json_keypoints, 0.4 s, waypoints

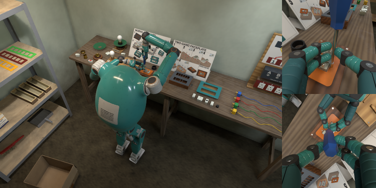R 452 57 1038, 3 4 -100, 70 71 5, 12, tips 0 -15 144, 12 17 146, -12 12 146. L 457 74 915, 37 -87 -33, -92 -39 -1, 4, tips 0 18 146, 12 -3 145, -12 -3 145. Base. Camera -874 -666 2171, 59 34 -73, 50 -87 0
{"right": {"points": [448.2, 52.8, 1158.0, 441.2, 45.9, 1037.3, 463.6, 68.5, 1038.9], "thumb": [0.0, -14.7, 144.5], "index": [11.5, 17.2, 146.1], "middle": [-11.5, 11.5, 146.1]}, "left": {"points": [412.9, 177.7, 954.2, 446.5, 68.9, 914.5, 468.4, 78.2, 914.7], "thumb": [0.0, 17.9, 145.5], "index": [11.5, -3.0, 144.7], "middle": [-11.5, -2.9, 144.7]}, "base": [0.0, 0.0, 0.000]}

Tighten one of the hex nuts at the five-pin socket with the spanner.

{"right": {"points": [447.5, 53.4, 1155.9, 443.3, 51.7, 1035.5, 459.7, 63.2, 1036.5], "thumb": [0.0, 1.9, 136.7], "index": [11.5, 0.3, 139.4], "middle": [-11.5, 0.8, 141.3]}, "left": {"points": [415.0, 178.6, 954.0, 450.9, 70.7, 914.4, 469.3, 78.6, 914.5], "thumb": [0.0, 11.4, 143.2], "index": [11.5, -3.2, 144.7], "middle": [-11.5, -3.0, 144.6]}, "base": [-0.1, -0.2, 0.000]}
